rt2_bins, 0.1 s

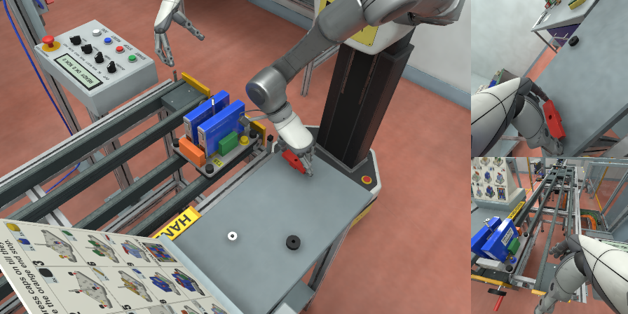R 564 -229 173, -25 46 -85, 96 -1 -29, 104, tips 9 -10 133, 25 112 135, 7 113 135, -11 113 131. L 517 198 21, -22 0 -97, 1 -100 -1, 61, tips 10 2 134, 17 -104 136, 7 -47 80, -11 -44 71. Base. Camera 1049 573 815, -41 -48 -78, -77 64 0

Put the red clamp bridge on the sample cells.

0 128 128 128 128 128 128 0 128 128 128 128 128 128 128 128 128 128 128 128 128 128 128 128 128 128 113 128 126 128 128 130 128 128 128 128 128 128 128 128 128 128
